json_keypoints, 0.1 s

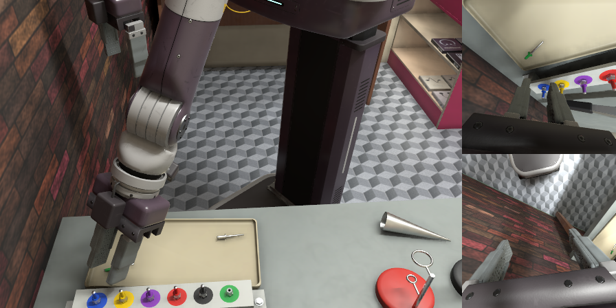R 412 -37 196, 0 0 -100, 0 100 0, 94. L 618 247 64, 51 6 -86, -22 97 -6, 30. Camera 698 606 542, -49 -59 -65, -77 64 0
{"right": {"points": [412.7, -37.2, 316.5, 412.4, -94.4, 196.6, 412.5, 19.6, 196.4]}, "left": {"points": [556.9, 239.6, 166.6, 612.8, 270.8, 62.1, 623.7, 222.5, 65.3]}}

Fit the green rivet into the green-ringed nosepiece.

{"right": {"points": [412.7, -37.7, 316.3, 412.5, -94.8, 196.4, 412.6, 19.2, 196.3]}, "left": {"points": [559.9, 238.7, 167.6, 611.6, 268.4, 60.6, 620.7, 219.6, 63.0]}}
